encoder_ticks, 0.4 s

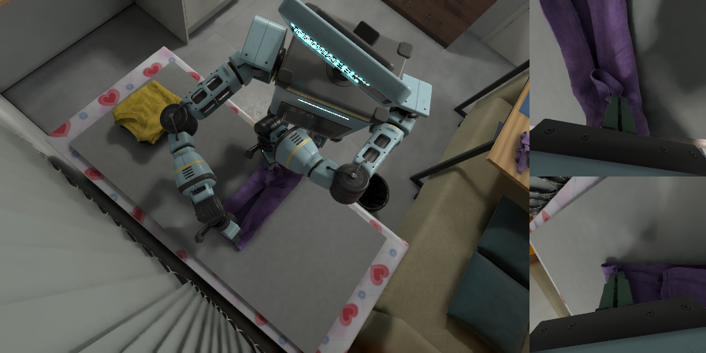R joints 84 35 -71 85 86 -62 61, 578 -111 39, 19 53 -83, -27 -78 -56, 3. L joints 112 -16 -102 103 87 -97 70, 282 -87 66, 23 27 -94, -71 -61 -35, 3. Torso joints 473. Base. Camera 676 -140 1086, -32 5 -95, -32 93 16
3000,2452,1240,3014,3026,1344,2746,3,3320,1871,891,3224,3036,946,2841,3,473,0,0,2048

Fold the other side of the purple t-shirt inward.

3000,2452,1241,3015,3026,1344,2746,0,3341,1881,882,3284,2980,992,2753,0,473,0,0,2048
